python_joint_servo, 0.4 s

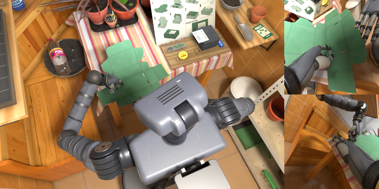R joints 6 49 -60 123 18 -17 11, 326 -26 703, 23 41 -88, 44 77 47, 29, tips 55 104 75, 27 143 97, 4 153 102, -17 142 101, -39 121 87. L joints 40 32 -44 103 59 -82 -17, 496 109 782, -7 15 -99, -43 89 17, 0, tips 33 -78 94, 29 -111 121, 6 -40 64, -10 -38 59, -22 -37 55. Torso joints 617. Base. Camera -84 161 1880, 40 -16 -90, -38 -93 0
right.servo_j([0.112, 0.847, -1.050, 2.138, 0.313, -0.301, 0.198])
right.gripper.move(0.029)
right.move_thumb(0.055, 0.104, 0.075)
right.move_index(0.027, 0.143, 0.097)
right.move_middle(0.004, 0.153, 0.102)
right.move_ring(-0.017, 0.142, 0.101)
right.move_little(-0.039, 0.121, 0.087)
left.servo_j([0.694, 0.556, -0.774, 1.794, 1.026, -1.431, -0.289])
left.gripper.move(0.000)
left.move_thumb(0.033, -0.078, 0.094)
left.move_index(0.029, -0.111, 0.121)
left.move_middle(0.006, -0.040, 0.064)
left.move_ring(-0.010, -0.038, 0.059)
left.move_little(-0.022, -0.037, 0.055)
torso.move(0.617)
base.move(0.000, 0.000, 0.000)

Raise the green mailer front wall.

right.servo_j([0.232, 0.862, -1.061, 2.212, 0.405, -0.439, 0.218])
right.move_middle(0.004, 0.153, 0.103)
right.move_ring(-0.018, 0.145, 0.097)
right.move_little(-0.039, 0.122, 0.085)
left.servo_j([0.703, 0.546, -0.798, 1.771, 1.011, -1.455, -0.291])
left.move_index(0.029, -0.102, 0.124)
